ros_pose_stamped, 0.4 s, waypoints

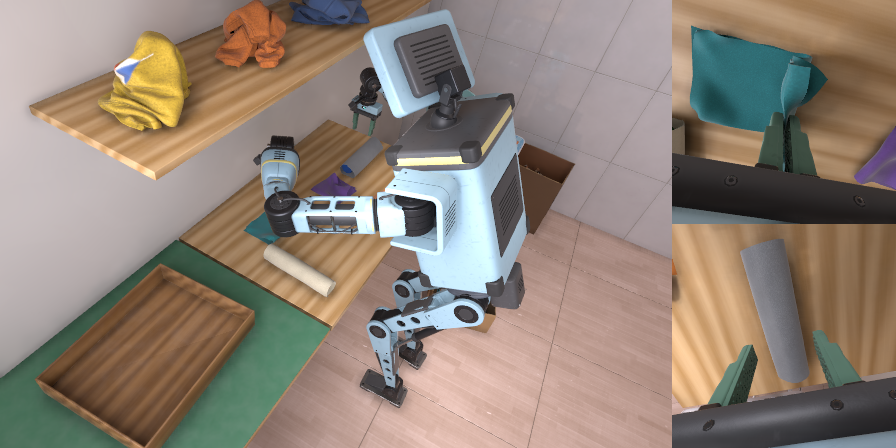R 491 -328 163, 0 0 -100, 100 1 0, 59. L 549 131 93, -1 0 -100, 0 -100 0, 4. Base. Camera -139 1115 1149, 31 -65 -69, -85 -51 10
right_pose: {position: {x: 0.4907, y: -0.3277, z: 0.1631}, orientation: {x: 0.705, y: 0.709, z: 0.000, w: 0.001}}
right_gripper: {position: 0.0591}
left_pose: {position: {x: 0.5486, y: 0.1311, z: 0.0928}, orientation: {x: -1.000, y: 0.001, z: 0.007, w: 0.002}}
left_gripper: {position: 0.0044}
base: {forward: 0.0000, left: 0.0000, turn_left: 0.000}

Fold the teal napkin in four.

right_pose: {position: {x: 0.4907, y: -0.3275, z: 0.1633}, orientation: {x: 0.705, y: 0.709, z: 0.000, w: 0.001}}
left_pose: {position: {x: 0.5479, y: 0.1490, z: 0.0773}, orientation: {x: -1.000, y: 0.001, z: 0.005, w: 0.005}}
left_gripper: {position: 0.0000}
base: {forward: -0.0002, left: -0.0001, turn_left: 0.000}
